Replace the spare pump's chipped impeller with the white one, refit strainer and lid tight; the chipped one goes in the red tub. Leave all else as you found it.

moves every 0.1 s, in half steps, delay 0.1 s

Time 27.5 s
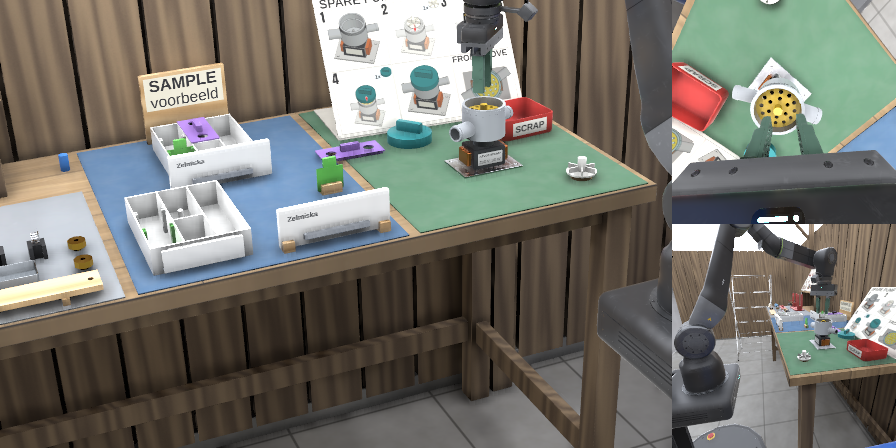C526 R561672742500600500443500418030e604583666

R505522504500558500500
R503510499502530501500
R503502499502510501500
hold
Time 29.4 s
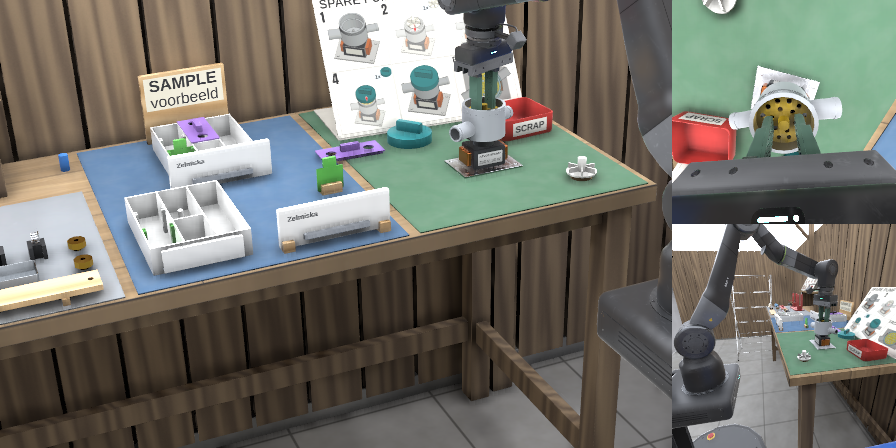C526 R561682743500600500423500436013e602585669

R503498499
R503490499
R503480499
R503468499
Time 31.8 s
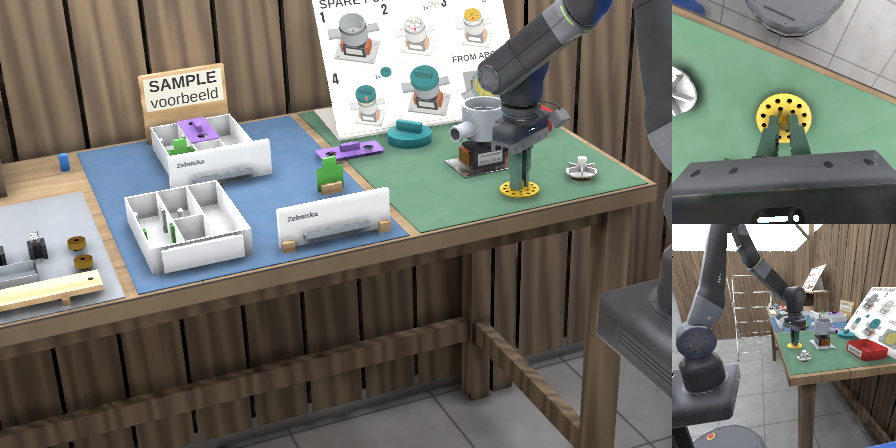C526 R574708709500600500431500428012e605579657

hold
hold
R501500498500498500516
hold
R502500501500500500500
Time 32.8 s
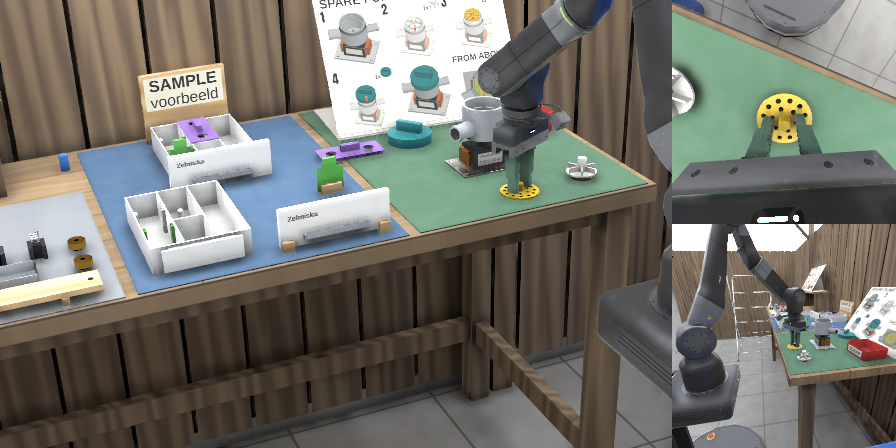C526 R574708709500600500431500427028e605579657

R501482498
R502472501
R501452503
R501426504500504500500
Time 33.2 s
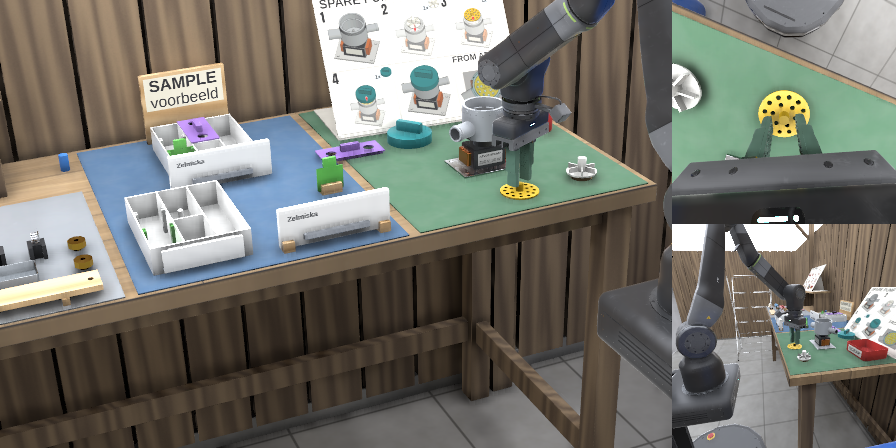C526 R574702709500600500431500427028e609578654

R496404513500506500500
R491396529500506500500
R483404549500506500500
R477422568500508500500
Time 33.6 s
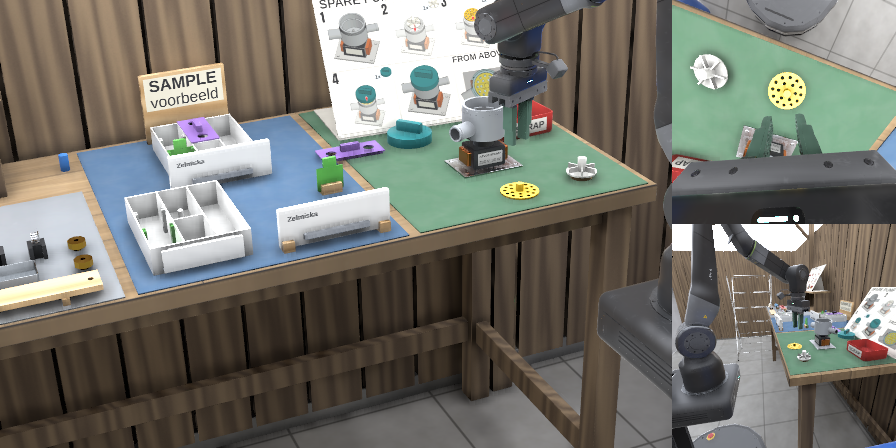C526 R572681716500600500428500430028e615575649

R469442585498508499500
R466462596498506499500
R466482594500506500500
R474498578
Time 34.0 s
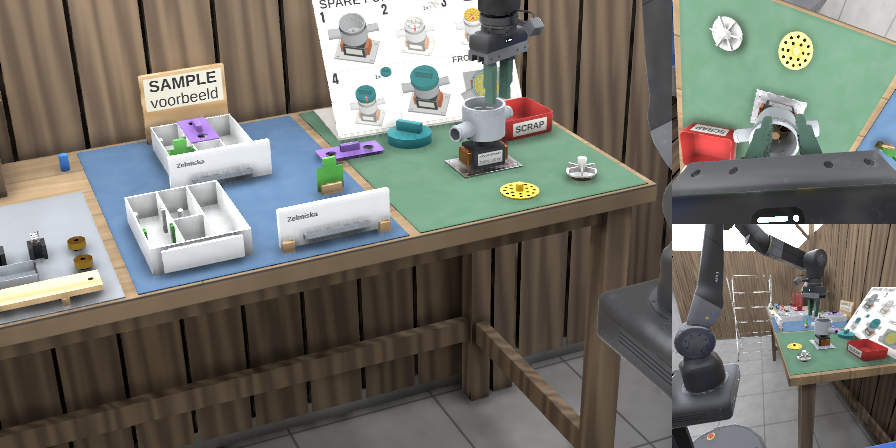C526 R564672735500600499425500434028e608580660

R484510552502504501500
R492518527
R497516510
hold
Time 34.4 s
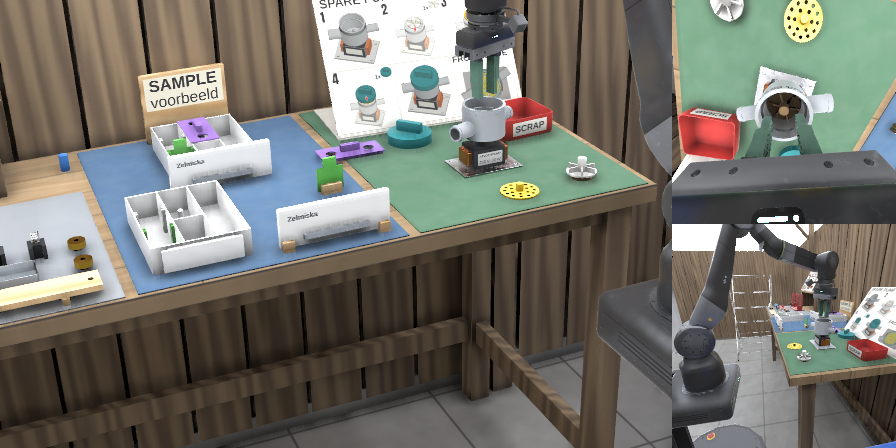C526 R562675742500600500423500436028e604583667

R501502498
hold
hold
R503510499
R503524499
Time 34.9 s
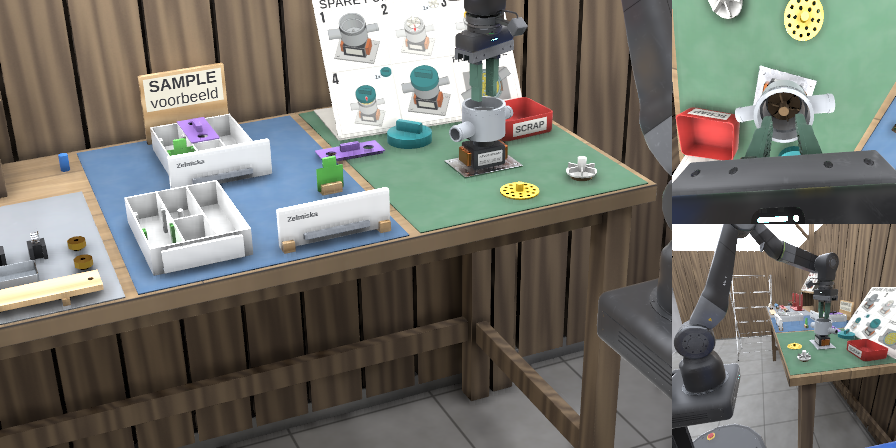C526 R561676742500600500423500436028e603583667

R500536500
R501542498
R501540498
R501530498
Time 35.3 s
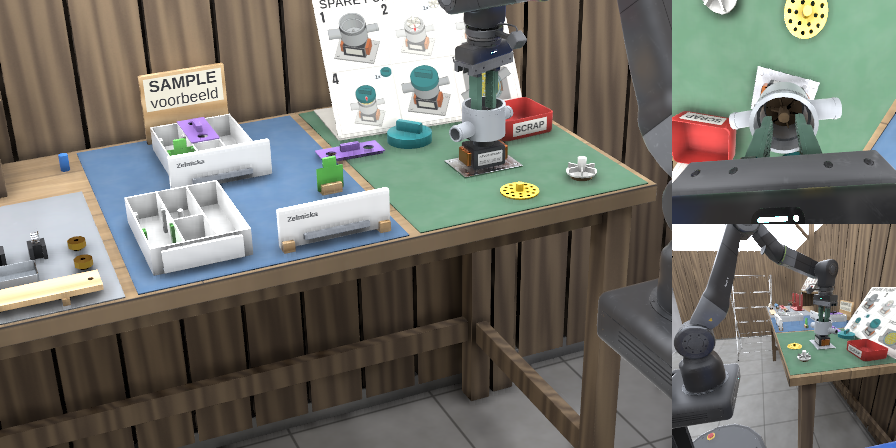C526 R561684743500600500423500436028e601585670

R503514499
R503504499
hold
hold
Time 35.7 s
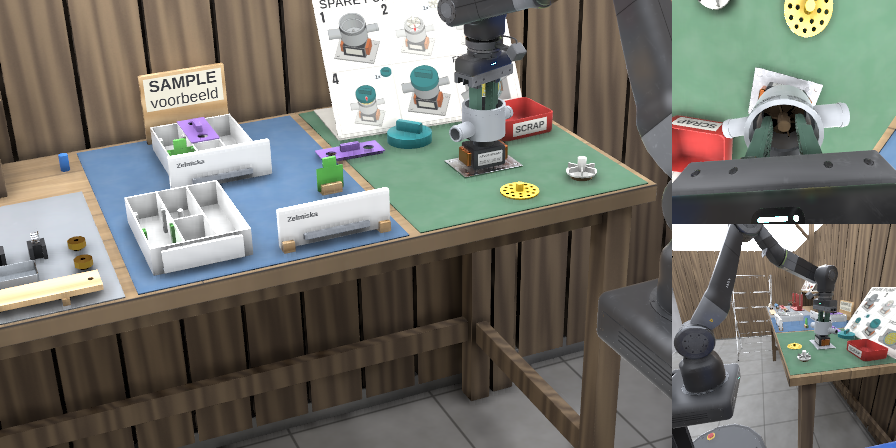C526 R561687743500600500423500436028e601586670

R501498498500500500472
hold
hold
hold
R503496499
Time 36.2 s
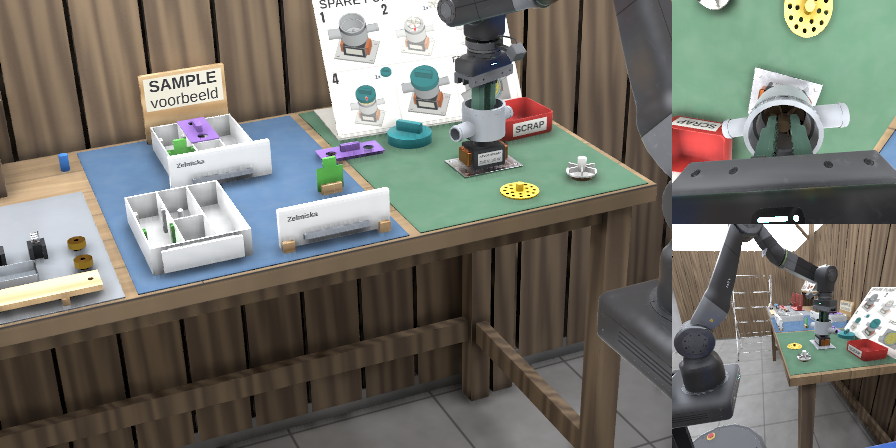C526 R561687743500600500423500436014e601586670

R503486499
R503474499
R501462498
R501452498
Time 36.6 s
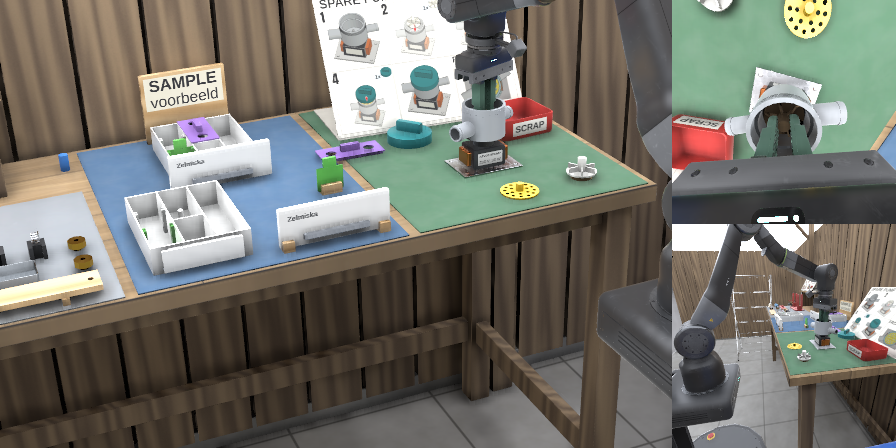C526 R561684743500600500423500436014e602585669

R501446498
R503446499
R503448499
R503452503
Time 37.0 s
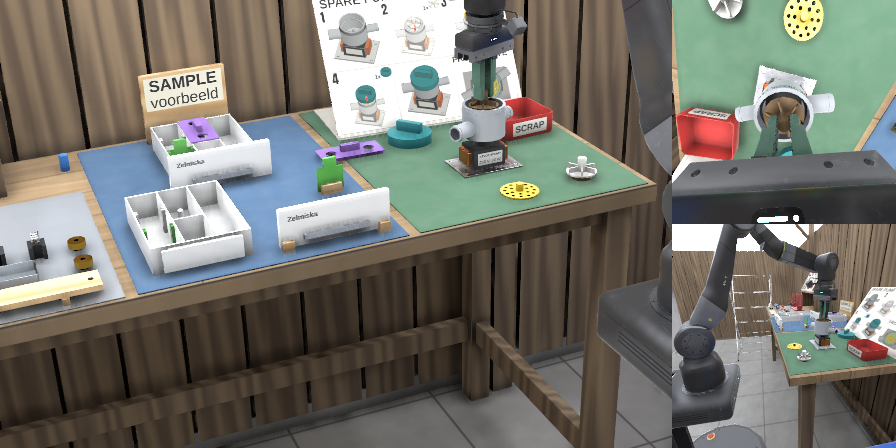C526 R561672742500600500423500436014e604583666

R507466517500504500500
R515484538500506500500
R528500572500510500500
R538514600500514500500
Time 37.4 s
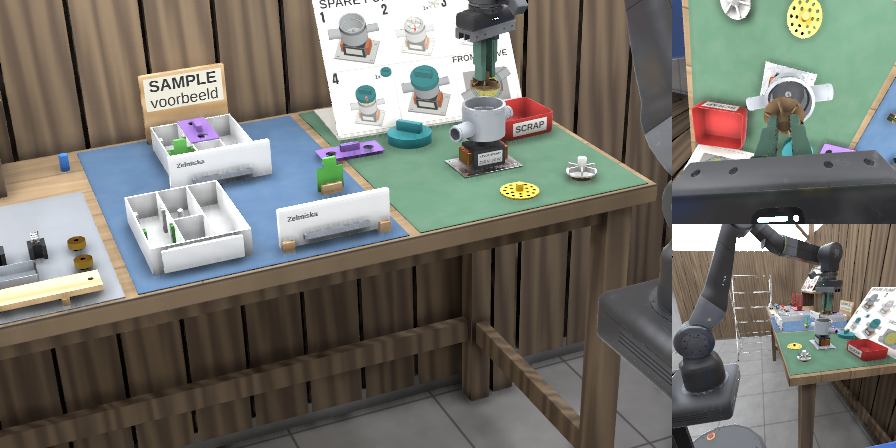C526 R563667749500600500422500438014e604585671

R543524616500516500500
R544530621500516500500
R544536621502518501500
R545542617502518501500
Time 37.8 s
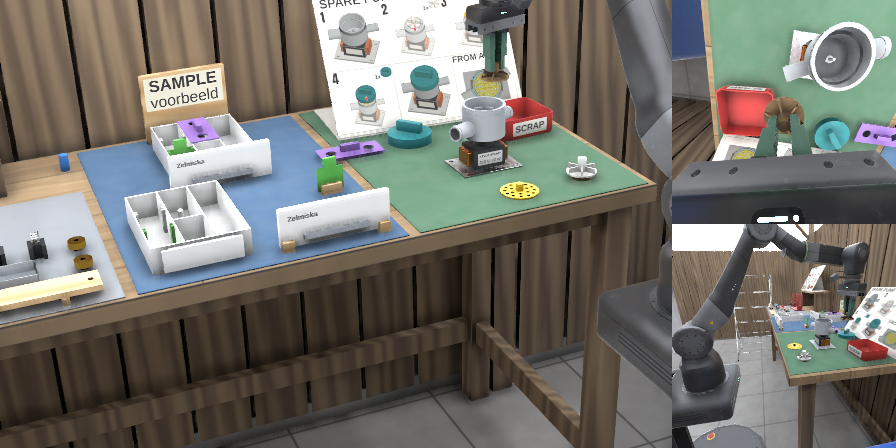C526 R572672774500600499415499448014e601598691

R541550605503516499500
R533558588503514499500
R519552552502510501500
R509540524502506501500
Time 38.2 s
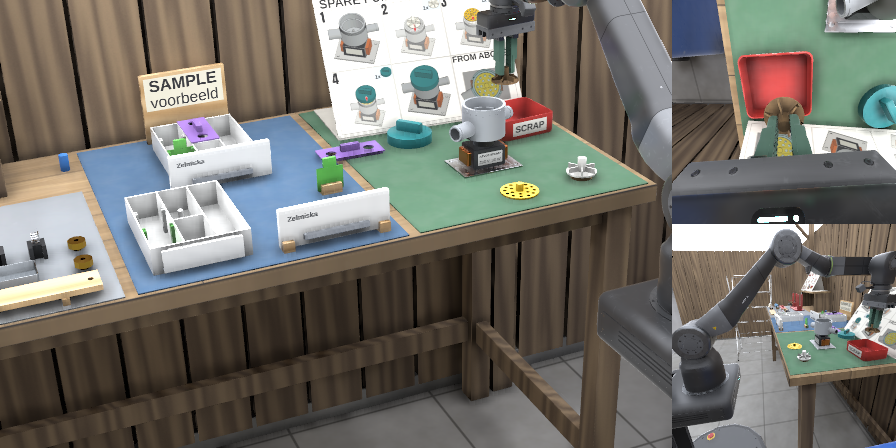C526 R580684796500600499409500458014e601613707

R503518505502504501500
hold
hold
R505498485
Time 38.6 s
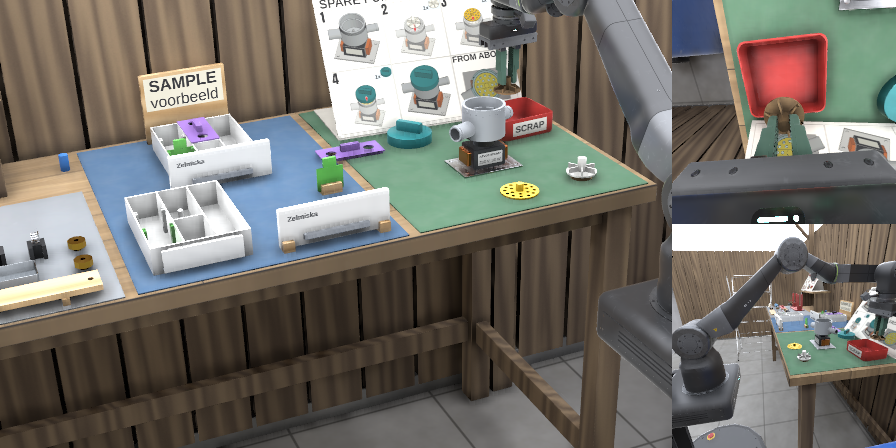C526 R580688797500600500408500460014e601614708

R507500471
R512500456500498500500
R516506450
R512520462
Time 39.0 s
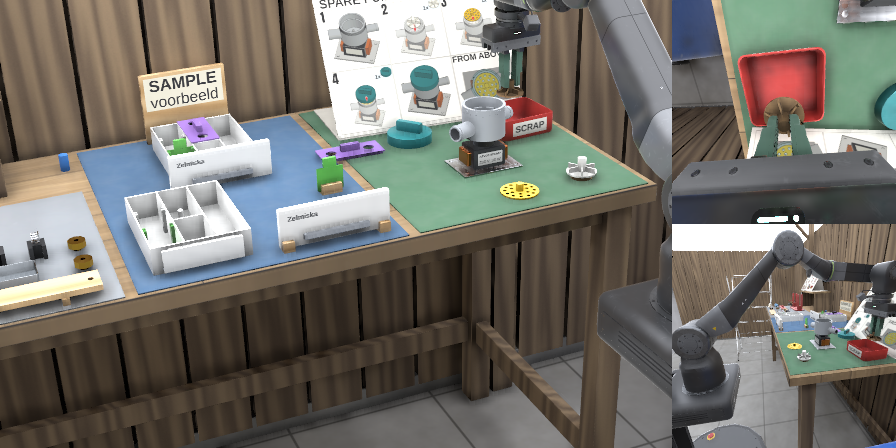C526 R582688791500600500408500460014e603606702

R507538479
R502554492
R501558496
R501548496
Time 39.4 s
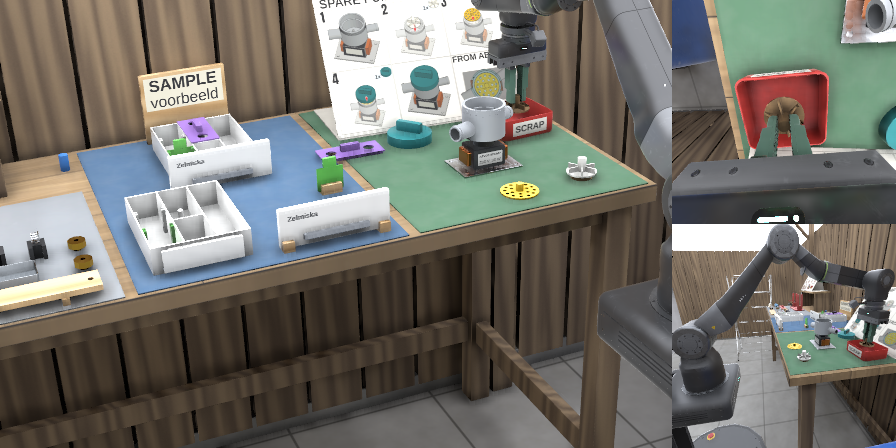C526 R583698787500600500409500460014e603607702

R501534498
R501516498
R501504498
hold
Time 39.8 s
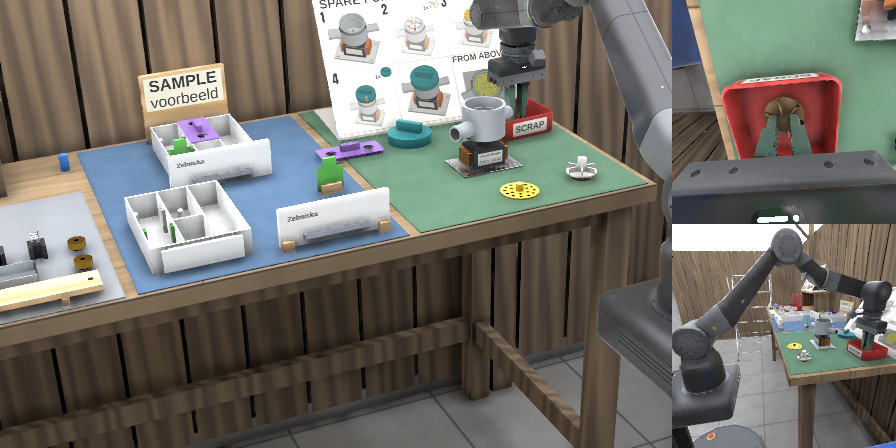C526 R583704787500600500409500460014e602609704

hold
R501498498500500500520
hold
hold
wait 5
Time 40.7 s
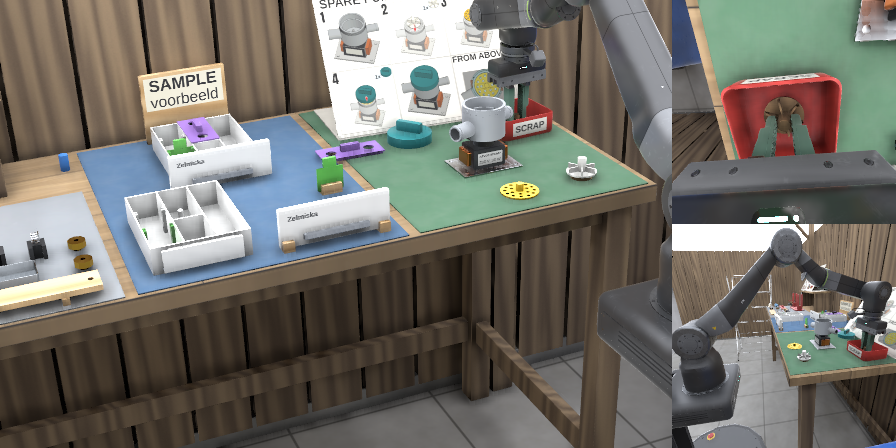C526 R583704787500600500409500460034e602609704

R501494498
R501484498
R501470498
R501456498
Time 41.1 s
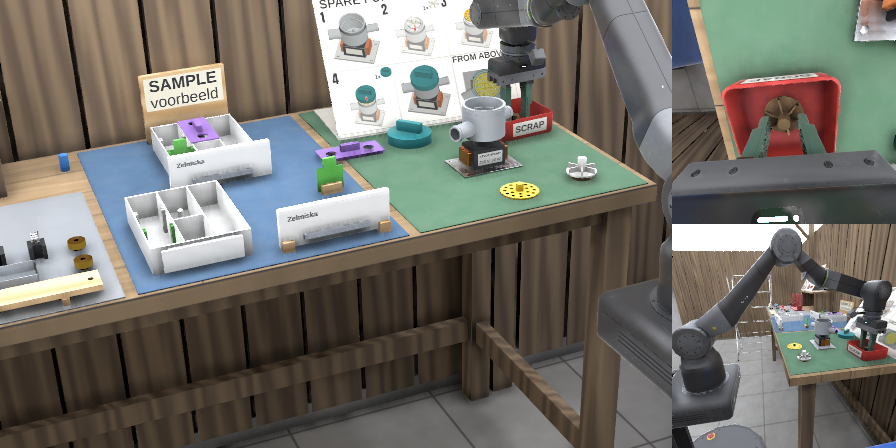C526 R583702787500600500409500460034e603608703

R501450498
R501452498
R504458489
R509468471
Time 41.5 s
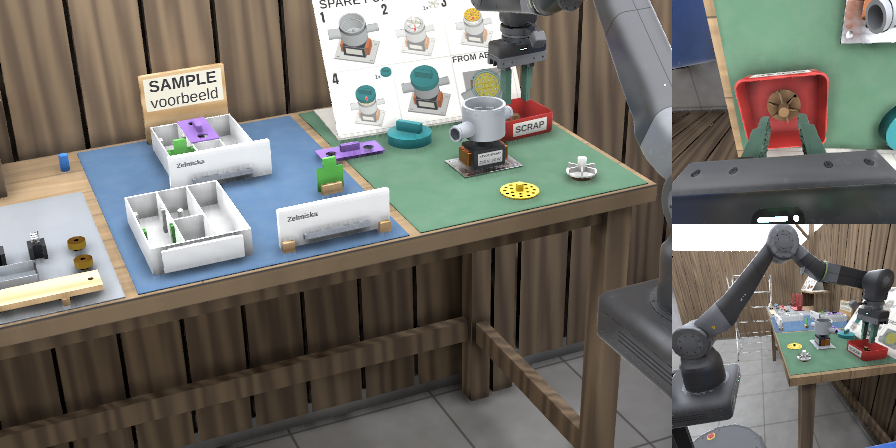C526 R583692787500600500409500460034e604604700

R518480443500498500500
R527488412
R537494390500496500500
R540500380
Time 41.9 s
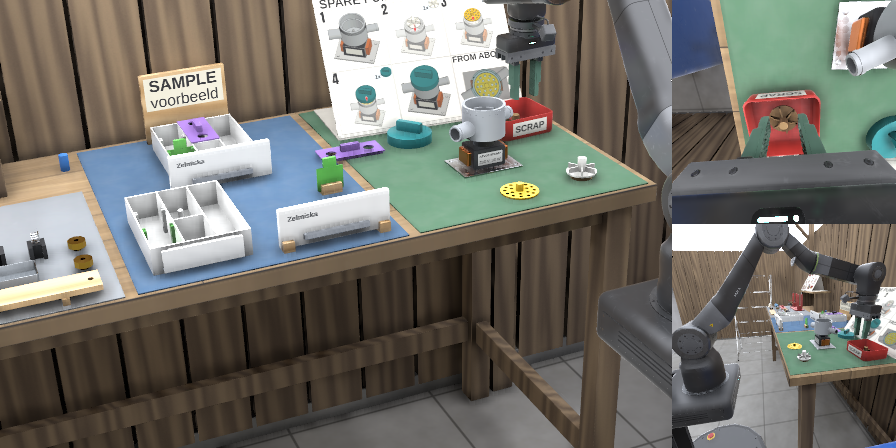C526 R588688772500600500409500459034e609592687

R538506378500496500500
R538508378
R539510382498498499500
R537512390498498499500
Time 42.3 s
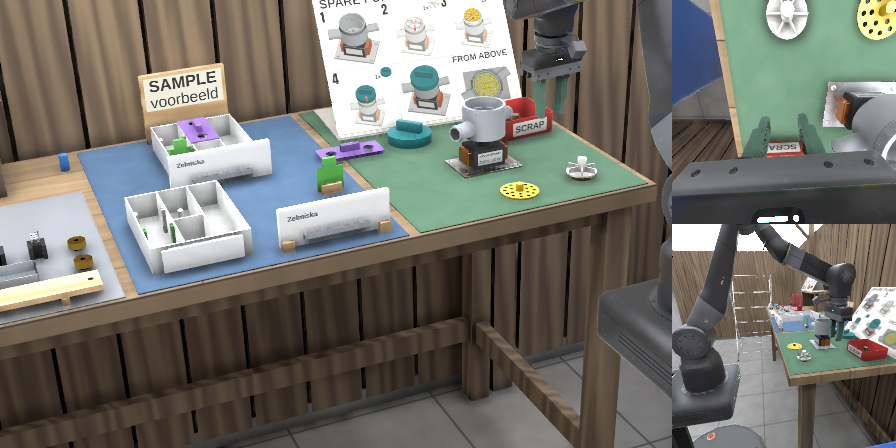C526 R597690746500600501410500456034e616580668

R527514412
R519514441500498500500
R510512469
hold
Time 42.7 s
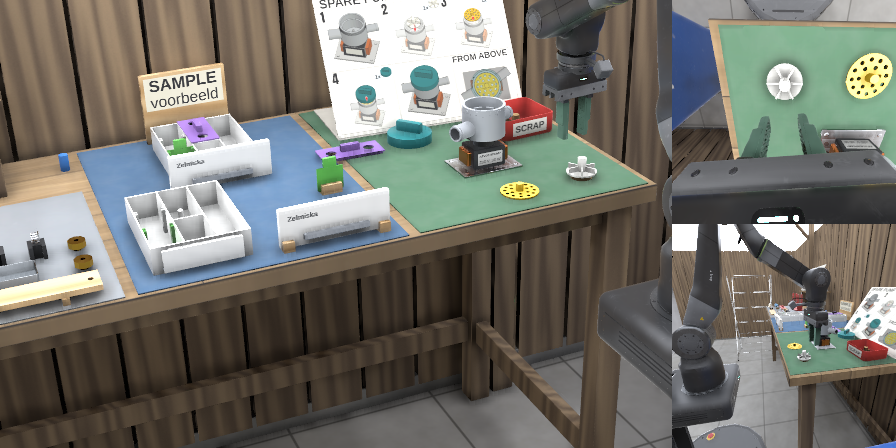C526 R602693730500600500411500455034e620577659

R501500498
hold
hold
R507500485
R511502470500498500500
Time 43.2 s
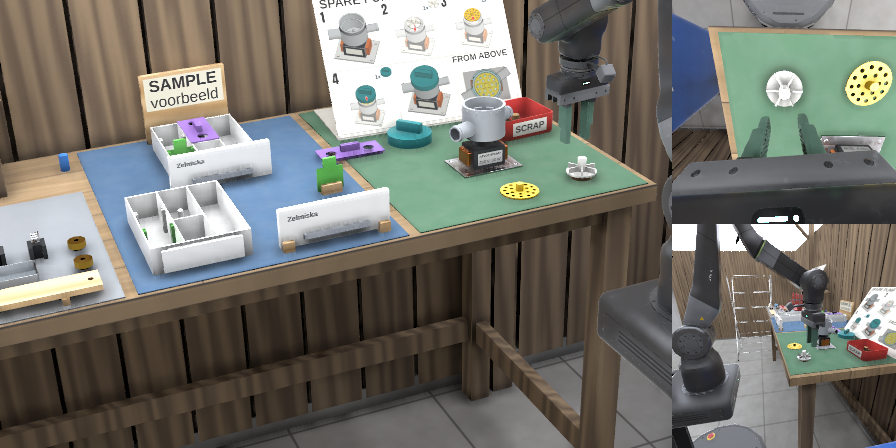C526 R603694729500600500411500455034e620577659

R513510466
R509520471
R505530483
R502534492
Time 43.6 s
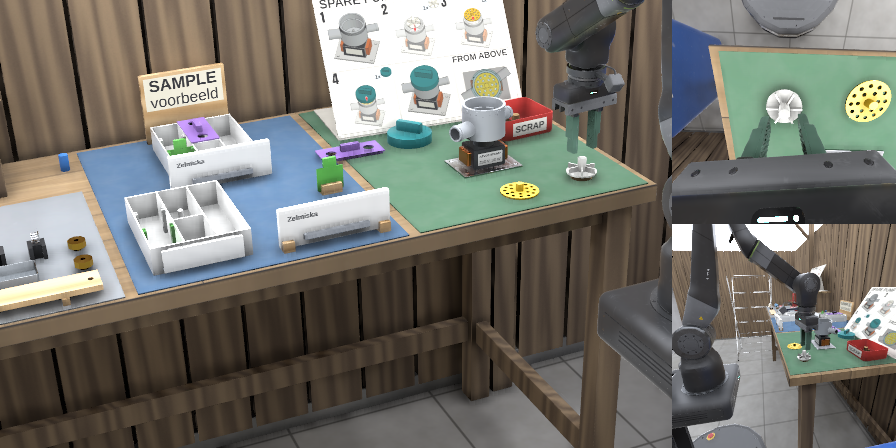C526 R605698723500600500411500454034e621576657

R501530498
R500520500
R501510498
hold
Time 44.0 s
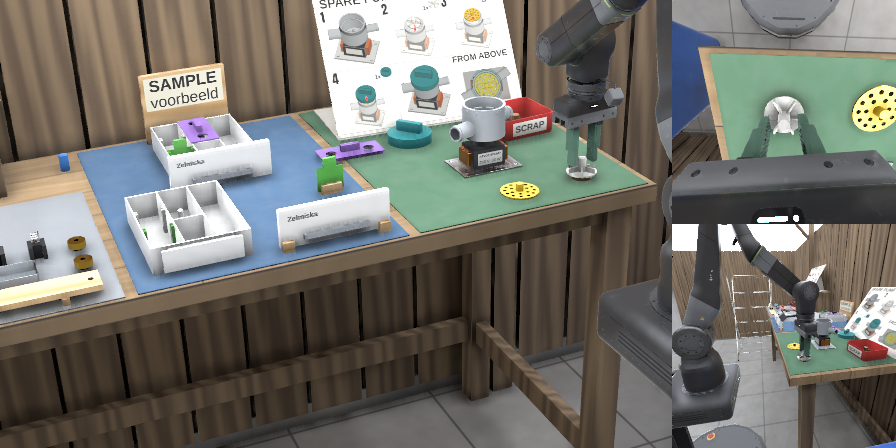C526 R605703723500600500411500454034e619577660

hold
hold
R500498500500500500466
hold
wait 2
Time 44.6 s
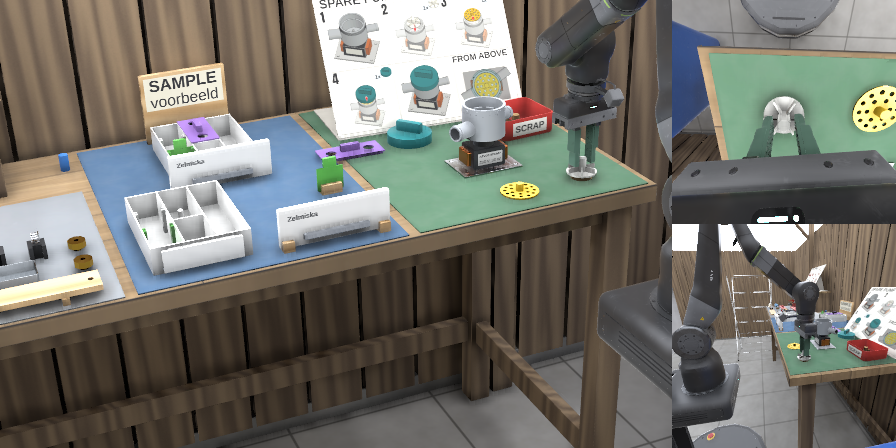C526 R605703723500600500411500454015e619577660

hold
hold
R501490498
R501474498
R501456498
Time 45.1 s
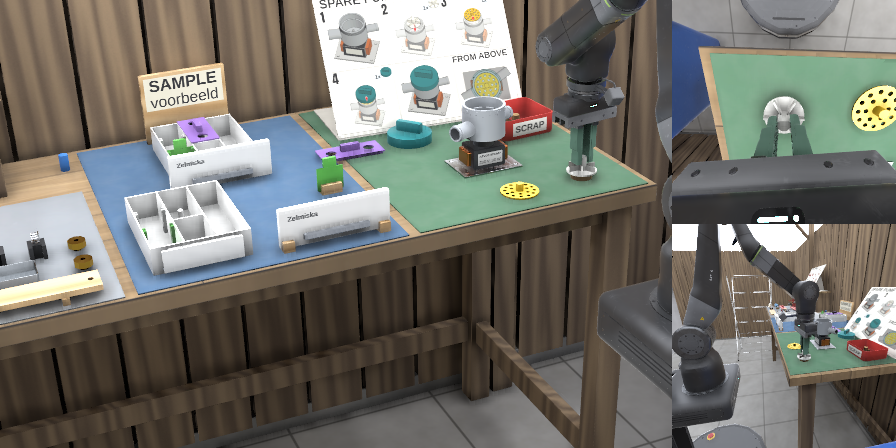C526 R605700723500600500411500454015e620577659

R501444498
R493432502500498500500
R478422510500492500500
R451420522500488500500
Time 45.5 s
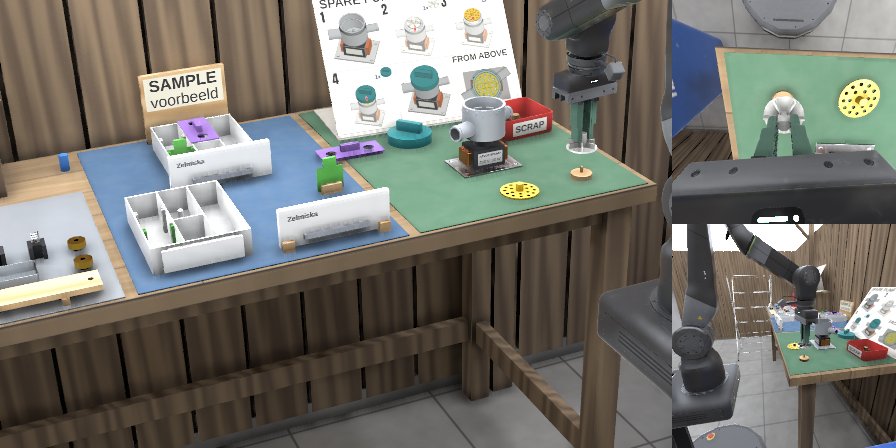C526 R603686724500600500412500452015e623574651

R422426536498488499500
R399436548498486499500
R387448553500486500500
R385458552500486500500
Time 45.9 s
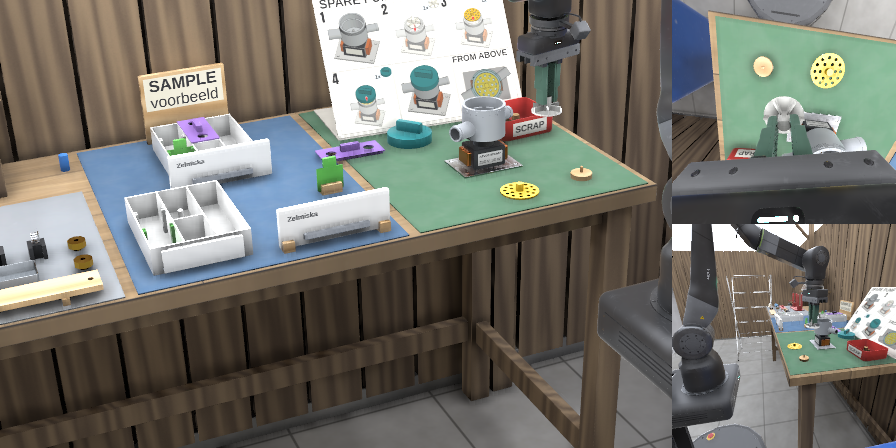C526 R582672733501600500418500443015e616576656

R390470549500486500500
R410490541501488503500
R441512528501492503500
R471526514
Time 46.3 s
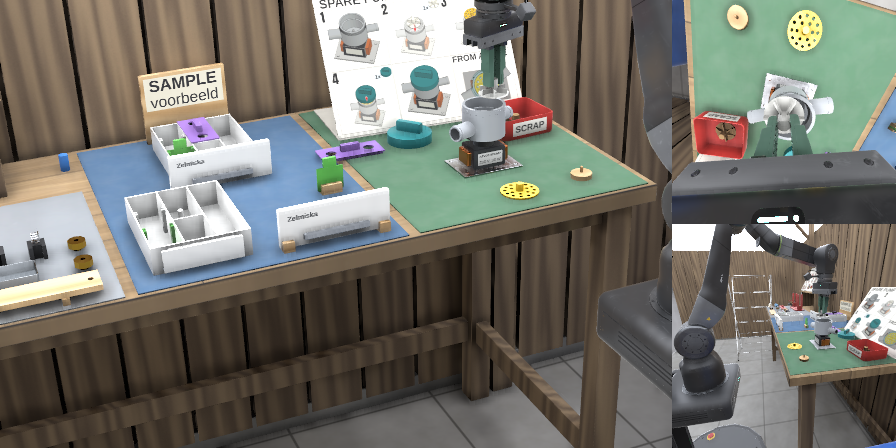C526 R563670742501600500423500436015e605582665

R490532505
R498530499
R503522499500498500500
R503512497
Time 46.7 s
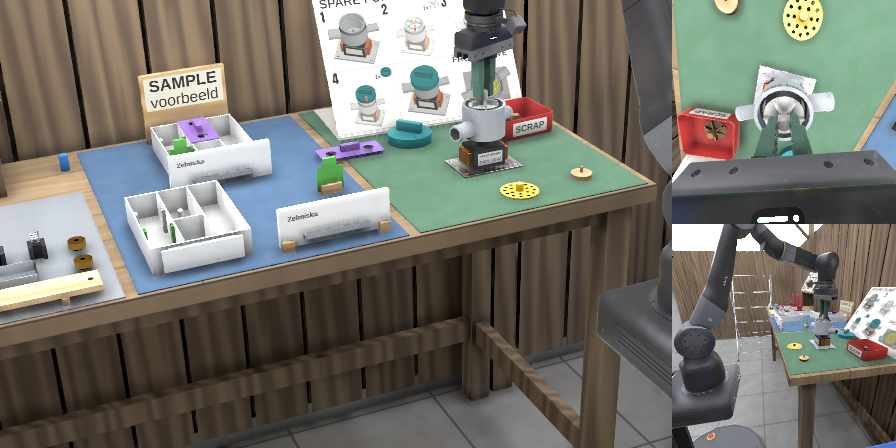C526 R561676743500600500423500436015e603584667

hold
R501500498
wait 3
R502500501
R502504501
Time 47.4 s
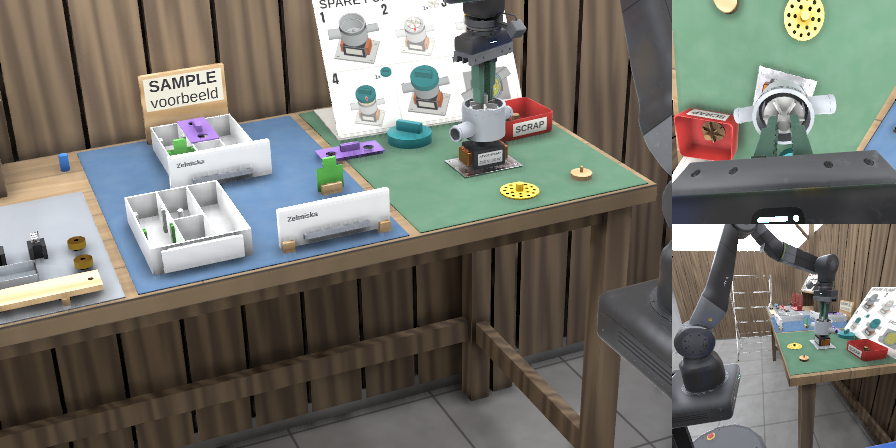C526 R561677743500600500424500436015e603584667

R502508501
R501508498
R501508498
R503510497
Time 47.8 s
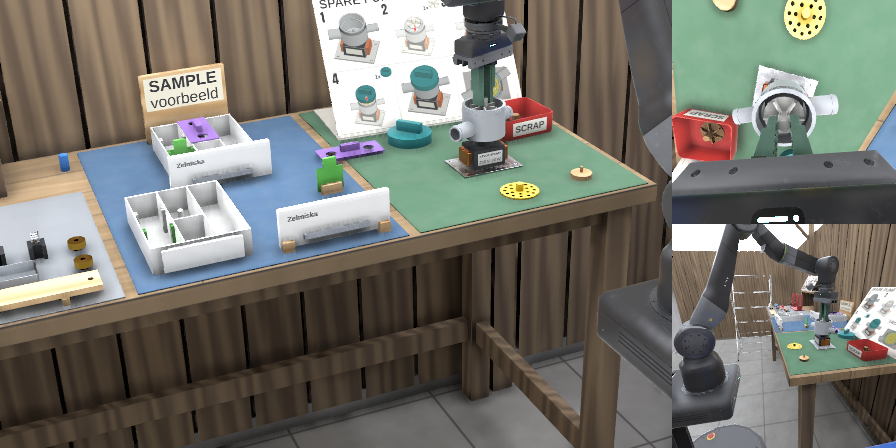C526 R561679743500600500424500436015e602584668

R503510499
R503508499
R501508498
R501508498
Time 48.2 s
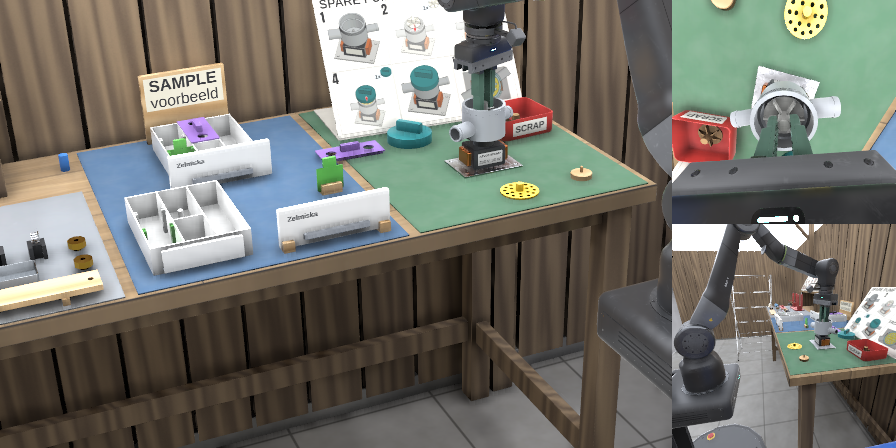C526 R561681743500600500424500436015e602585669

R503510499
R503510499
R501510498
R501508498
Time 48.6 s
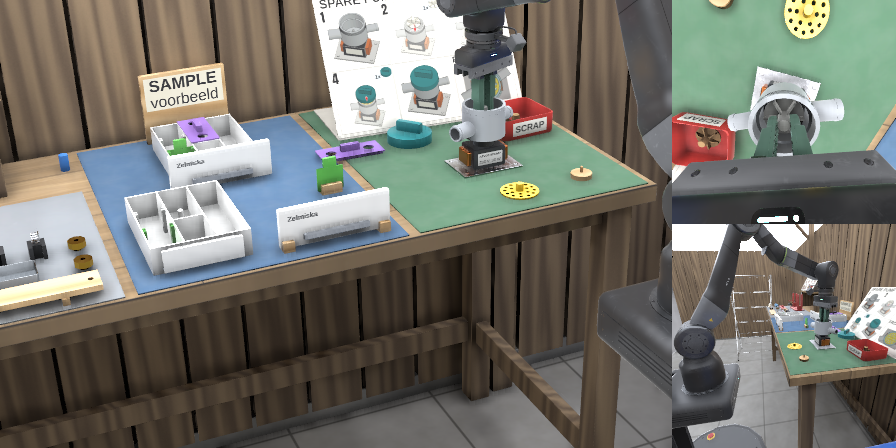C526 R561684743501600500424500436015e601585669

R503508499
R503508499
R501508498
R501508498
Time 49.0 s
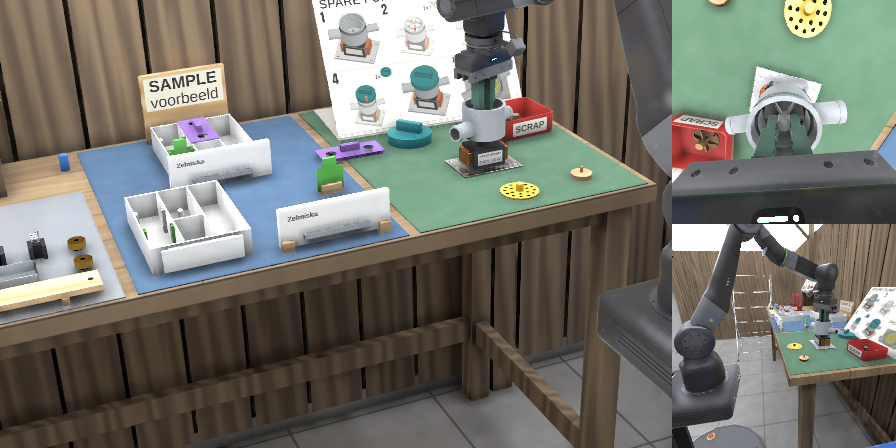C526 R561686743500600500424500436015e601586670

R503510499
R503508499
hold
hold
R503498499
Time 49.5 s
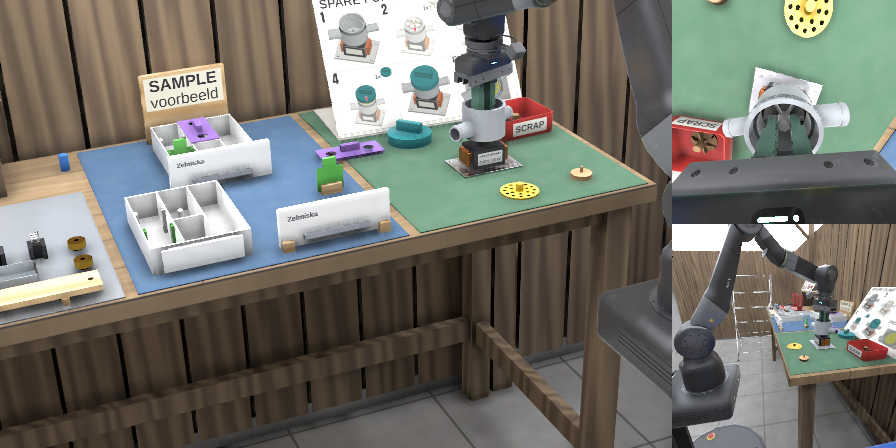C526 R561687743500600500424500436015e600586670

hold
hold
R501498498
R501498498500500500515
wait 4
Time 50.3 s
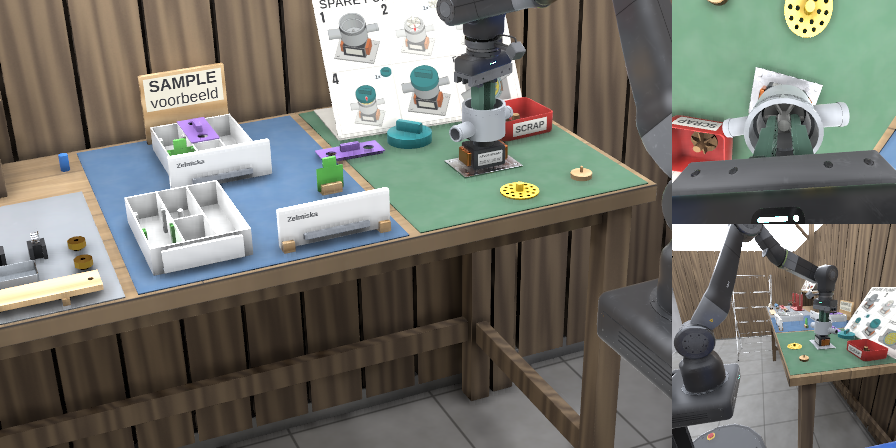C526 R561687743501600500424500436030e600586670

hold
R503496499
R501490498
R501478498
R501460498
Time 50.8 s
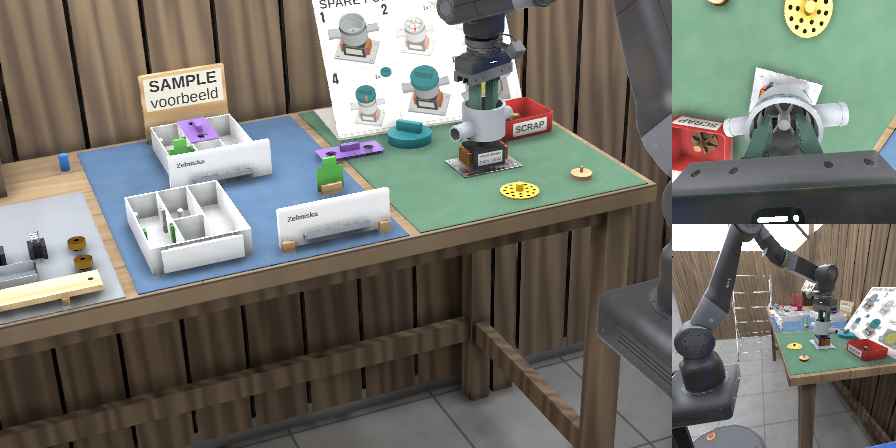C526 R561685743501600500424500436030e601585670

R503448499
R503446499
R504456495
R507468483
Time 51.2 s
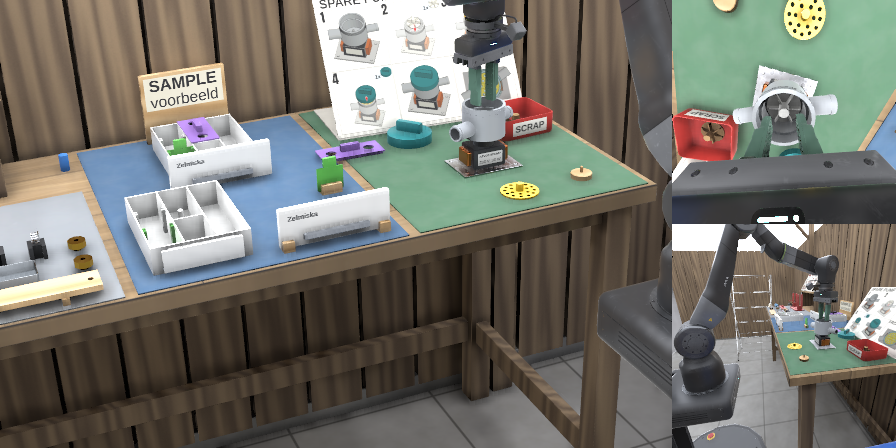C526 R561675743500600500424500436030e603583667

R514482461500498500500
R525496434500496500500
R533510414500494500500
R537526401500492500500
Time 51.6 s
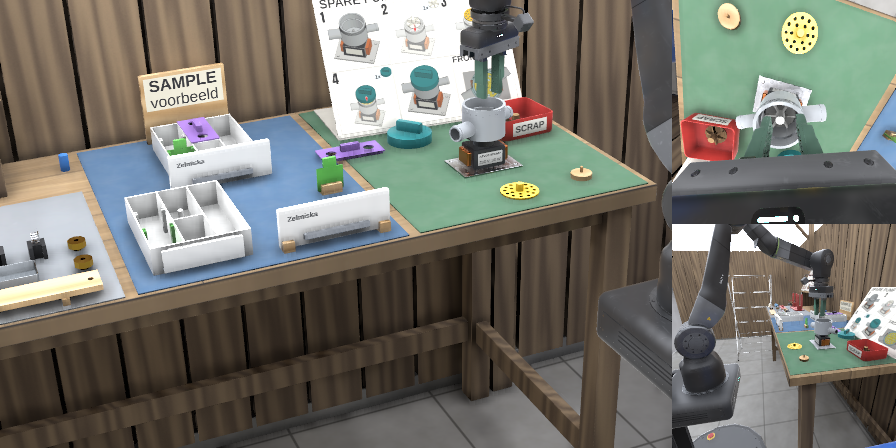C526 R565673732500600500425500434030e610578657

R537542403500492500500
R532560418500494500500
R524574436500494500500
R515584459500494500500
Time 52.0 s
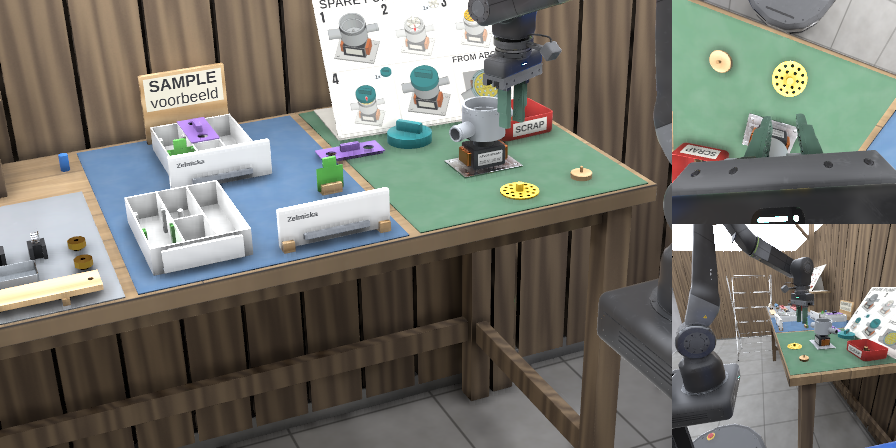C526 R572684713500600500428501430030e615575648

R509578478499494502500
R505556491
R503530497500498500500
R501512498
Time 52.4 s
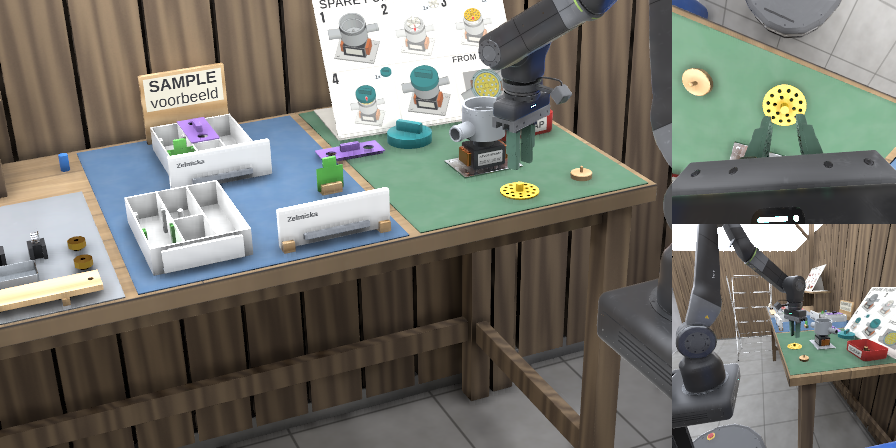C526 R574698709500600500431500428030e611577652

hold
hold
R503508499
R503518499
